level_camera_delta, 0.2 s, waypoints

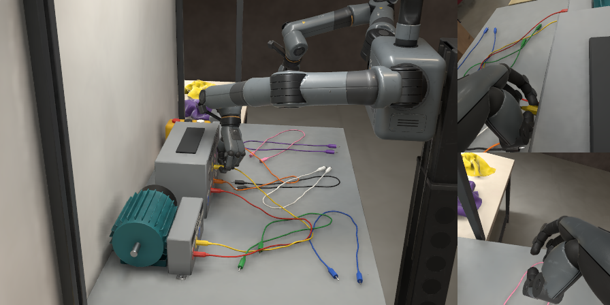R 202 643 2102, -37 93 -2, 38 17 91, 10, tips 17 28 108, 26 64 109, 6 44 75, -13 40 67. L -15 745 1567, -32 95 2, -49 -18 85, 0, tips 10 -38 106, 25 -55 109, 6 -45 63, -14 -43 56. Base. Camera 847, 0 40 92, 100 -1 0

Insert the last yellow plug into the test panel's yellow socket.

R499501501500500500499t500500500i500500500m500500500r500501499 L491500502500495500500t511479487i498523482m500500500r500500500 B500500500
